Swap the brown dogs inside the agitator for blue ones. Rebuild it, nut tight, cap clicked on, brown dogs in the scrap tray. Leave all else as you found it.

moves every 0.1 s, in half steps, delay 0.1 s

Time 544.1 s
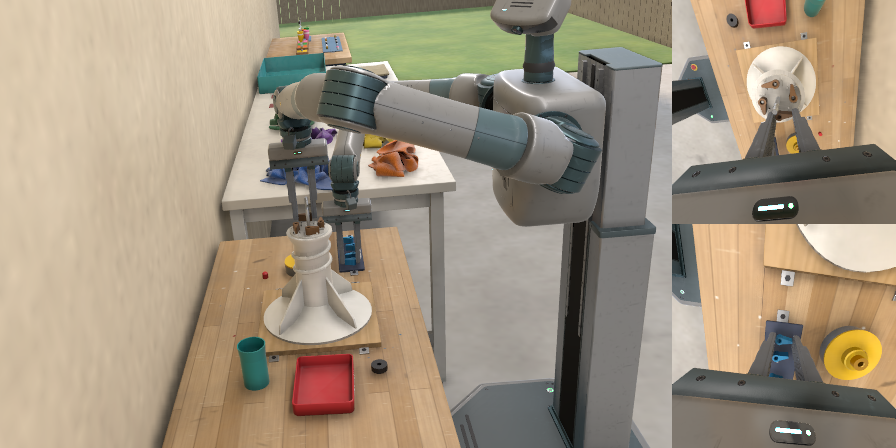C524 R493712662499600500400499498031e516617739 L470650605500600500400500495031e504565528

R503414494 L502382498
R495392479 L503390490e526450502
R486376458 L503410476
R479368436 L507442452
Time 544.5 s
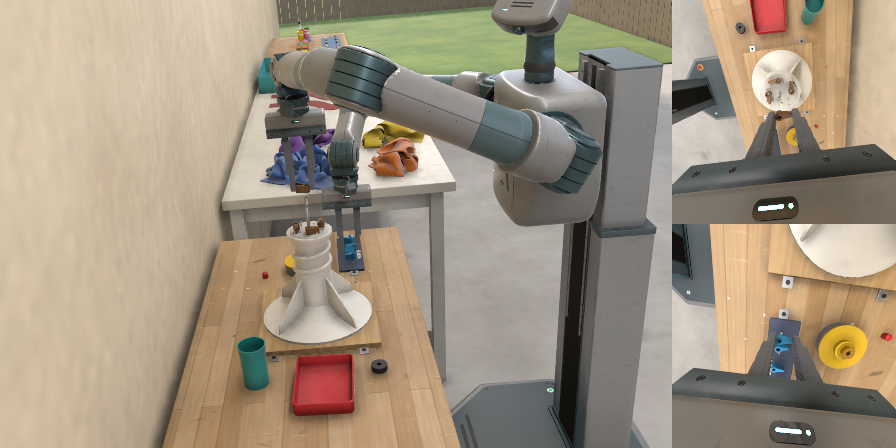C524 R493698660500600500400500498031e515608738 L470631604500600500400500495031e508557527

R473366421 L511478423
R470368413502498498500e454424425 L515514395
R466370408e457420419 L517542377
R467370406500498500500 L520564372
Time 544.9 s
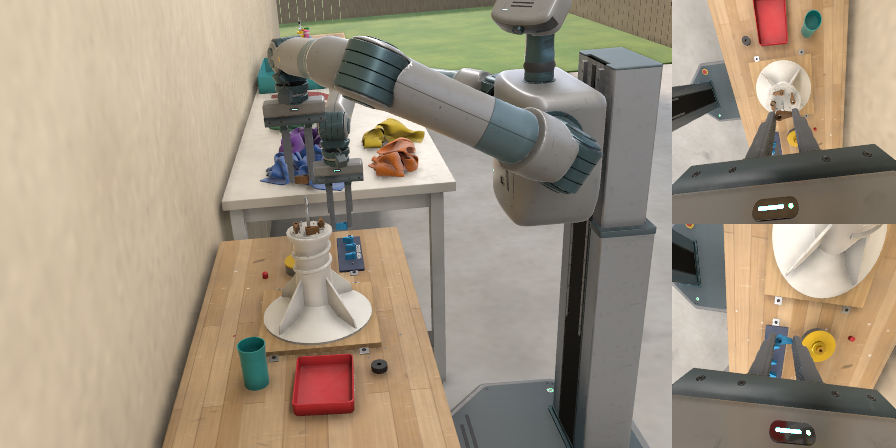C524 R487676647500600500400500497031e507595727 L471628591500600500400500495031e512557513

R467372406500498500500 L520582376
R468378409 L519594381e528554399
R468390413500498500500 L518602389500500500500
R466412410 L517608393
